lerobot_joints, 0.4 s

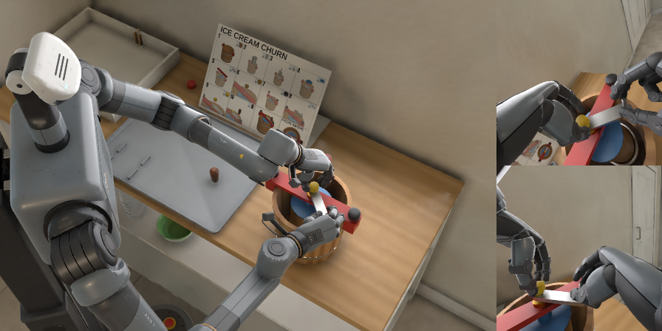R joints 18 37 -47 88 -47 -13 139, 622 -43 249, 39 71 -59, 91 -21 35, 13, tips 16 33 124, 25 62 125, 6 62 125, -13 40 67. L joints 38 21 -48 93 9 -85 67, 621 42 261, 0 -1 -100, -98 -19 0, 28, tips 17 -25 124, 26 -69 124, 6 -70 124, -13 -40 65. Torso joints 844. Base. Camera 260 -834 1572, 13 59 -79, 97 -23 -2
{"right_j1.pos": 17.8, "right_j2.pos": 37.1, "right_j3.pos": -47.0, "right_j4.pos": 88.4, "right_j5.pos": -46.9, "right_j6.pos": -13.3, "right_j7.pos": 138.7, "right_grip.pos": 13, "right_thumb_x.pos": 16.4, "right_thumb_y.pos": 32.6, "right_thumb_z.pos": 123.6, "right_index_x.pos": 24.8, "right_index_y.pos": 61.6, "right_index_z.pos": 124.6, "right_middle_x.pos": 5.6, "right_middle_y.pos": 61.6, "right_middle_z.pos": 124.7, "right_ring_x.pos": -13.1, "right_ring_y.pos": 40.3, "right_ring_z.pos": 66.9, "left_j1.pos": 38.0, "left_j2.pos": 21.5, "left_j3.pos": -48.3, "left_j4.pos": 93.1, "left_j5.pos": 8.9, "left_j6.pos": -84.9, "left_j7.pos": 67.3, "left_grip.pos": 29, "left_thumb_x.pos": 17.0, "left_thumb_y.pos": -25.0, "left_thumb_z.pos": 123.9, "left_index_x.pos": 25.5, "left_index_y.pos": -69.2, "left_index_z.pos": 124.4, "left_middle_x.pos": 5.6, "left_middle_y.pos": -69.5, "left_middle_z.pos": 124.4, "left_ring_x.pos": -13.1, "left_ring_y.pos": -40.0, "left_ring_z.pos": 65.4, "t1.pos": 844.4, "forward.pos": 0.0, "left.pos": 0.0, "turn_left.pos": 0.0}

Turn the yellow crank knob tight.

{"right_j1.pos": 17.9, "right_j2.pos": 37.1, "right_j3.pos": -47.2, "right_j4.pos": 88.4, "right_j5.pos": -46.9, "right_j6.pos": -13.5, "right_j7.pos": 138.6, "right_grip.pos": 13, "right_thumb_x.pos": 17.0, "right_thumb_y.pos": 32.7, "right_thumb_z.pos": 123.6, "right_index_x.pos": 24.8, "right_index_y.pos": 62.0, "right_index_z.pos": 124.5, "right_middle_x.pos": 5.6, "right_middle_y.pos": 60.8, "right_middle_z.pos": 123.8, "right_ring_x.pos": -13.1, "right_ring_y.pos": 40.3, "right_ring_z.pos": 66.2, "left_j1.pos": 40.2, "left_j2.pos": 13.8, "left_j3.pos": -48.0, "left_j4.pos": 85.4, "left_j5.pos": 1.3, "left_j6.pos": -97.1, "left_j7.pos": 83.7, "left_grip.pos": 19, "left_thumb_x.pos": 17.3, "left_thumb_y.pos": -29.9, "left_thumb_z.pos": 123.0, "left_index_x.pos": 25.0, "left_index_y.pos": -62.6, "left_index_z.pos": 123.6, "left_middle_x.pos": 5.6, "left_middle_y.pos": -64.9, "left_middle_z.pos": 123.8, "left_ring_x.pos": -13.5, "left_ring_y.pos": -40.1, "left_ring_z.pos": 66.9, "t1.pos": 844.4, "forward.pos": 0.0, "left.pos": 0.0, "turn_left.pos": 0.0}
